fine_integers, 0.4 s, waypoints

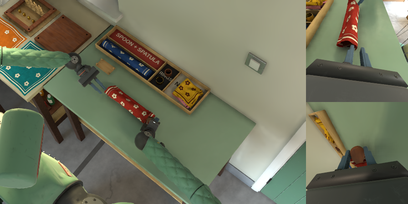R 656 -51 39, 70 28 -66, -68 0 -73, 40. L 628 283 43, 4 -85 -52, -98 7 -19, 19. Base. Camera 16 -562 1809, 36 30 -88, 64 -77 0
65598,-5082,3879,-17477,15485,-4829,3968,62803,28331,4324,14924,-17812,10354,1921,0,0,0

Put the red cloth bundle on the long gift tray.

65577,-5092,3914,-17452,15480,-4812,46,62950,26711,3176,14807,-18000,10442,1921,11,7,1
